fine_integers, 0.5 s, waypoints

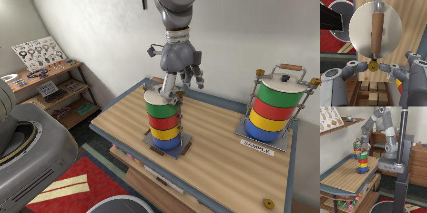R 466 -188 291, 0 0 -100, 100 2 0, 27, tips 0 -26 157, 30 96 176, 0 24 159, -30 98 175. Base. Camera 115 -411 582, 58 52 -62, 60 -79 -11
46619,-18806,29126,-22012,-22410,44,2664,0,-2633,15731,3034,9560,17618,0,2361,15907,-3034,9834,17528,0,0,0

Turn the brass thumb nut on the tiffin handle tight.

46603,-18685,29141,-14339,-27954,44,455,0,-1312,15177,3034,11586,16425,0,548,15073,-3034,11595,16425,-16,-1,-3
